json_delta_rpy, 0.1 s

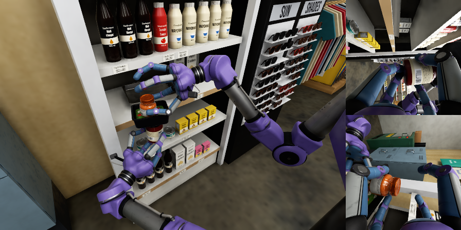R 654 -85 1153, 74 63 -24, 59 -43 68, 112, tips 0 -66 179, 65 0 179, 0 65 179, -65 0 178. L 640 -98 934, 0 -99 14, 71 10 70, 46, tips 0 56 178, 10 0 177, -1 -11 177, -56 -2 178. Camera 317 336 1446, 38 -71 -59, -89 -46 -2

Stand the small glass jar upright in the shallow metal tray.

{"right": {"grip": 0.51, "thumb": {"thumb_x": 0.0, "thumb_y": 6.0, "thumb_z": 0.0}, "index": {"index_x": -6.1, "index_y": 0.0, "index_z": 0.0}, "middle": {"middle_x": 0.0, "middle_y": -6.1, "middle_z": 0.0}, "ring": {"ring_x": 6.2, "ring_y": 0.0, "ring_z": 0.0}}, "left": {"grip": 0.16}}
